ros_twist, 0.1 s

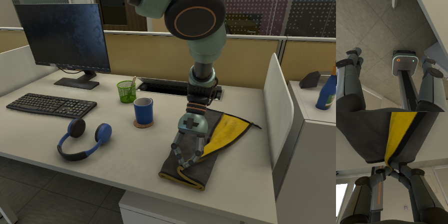R 80 -572 815, -37 44 -82, -78 -63 2, 0, tips 0 -11 145, 12 4 147, -12 4 146. L 545 237 892, 0 0 -100, 0 -100 0, 126, tips 0 75 145, 12 -74 147, -12 -74 147. Camera -318 -329 1272, 77 -37 -52, -45 -89 -3

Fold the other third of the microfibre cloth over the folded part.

right_twist: {linear: {x: 0.022, y: 0.023, z: -0.090}, angular: {x: -0.18, y: -0.12, z: -0.06}}
right_gripper: {position: 0.000}
right_thumb: {thumb_x: 0.000, thumb_y: 0.000, thumb_z: 0.000}
right_index: {index_x: 0.000, index_y: 0.000, index_z: 0.000}
right_middle: {middle_x: 0.000, middle_y: 0.000, middle_z: 0.000}
left_twist: {linear: {x: -0.003, y: 0.001, z: 0.002}, angular: {x: 0.00, y: 0.00, z: 0.00}}
left_gripper: {position: 0.126}
left_thumb: {thumb_x: 0.000, thumb_y: 0.000, thumb_z: 0.000}
left_index: {index_x: 0.000, index_y: 0.000, index_z: 0.000}
left_middle: {middle_x: 0.000, middle_y: 0.000, middle_z: 0.000}
